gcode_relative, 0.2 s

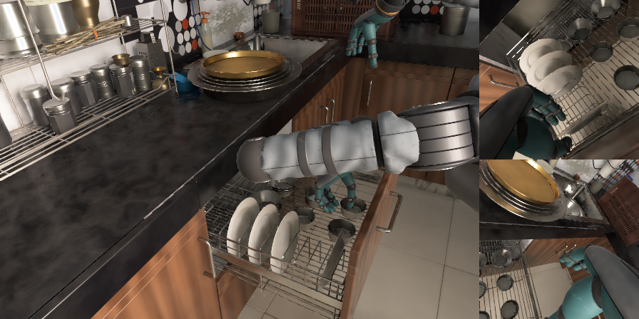R 529 23 1025, 0 0 -100, 100 0 0, 96, tips 15 -12 123, 21 106 124, 4 106 125, -13 107 122, -28 104 102. L 307 166 737, -26 -25 -93, -69 -63 36, 25, tips 15 -27 124, 21 -66 126, 4 -67 126, -12 -67 122, -28 -69 110. Camera -300 543 1318, 82 -17 -54, -24 -97 -6

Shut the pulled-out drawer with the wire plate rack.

T2 G91 G1 X-3.9 Y-23.4 Z36.6 A-0.9 B0.6 C1.4 S23.8
T2 M100 (middle) 0.0 -0.6 -0.2
